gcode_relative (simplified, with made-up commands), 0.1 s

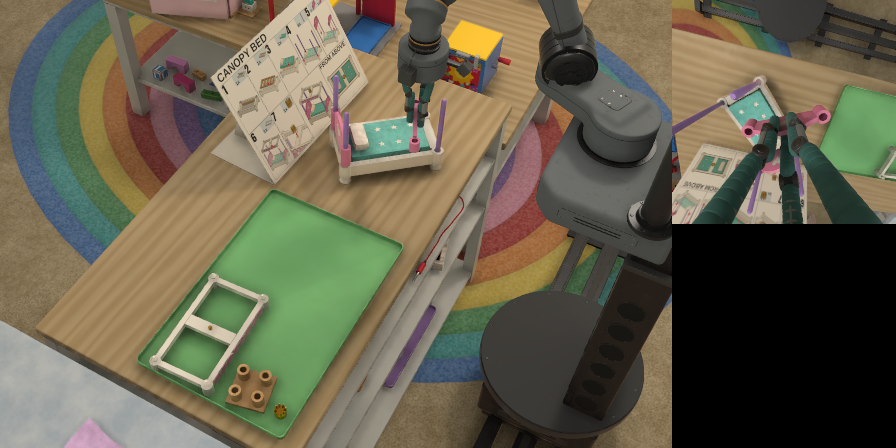R 461 57 216, 0 0 -100, -82 57 0, 14. Base. Camera -37 1278 1496, 31 -54 -78, -87 -49 -1

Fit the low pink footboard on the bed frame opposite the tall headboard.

G91 G1 X3.5 Y-20.6 Z10.1 A0.1 B0.2 C2.5 S0.0
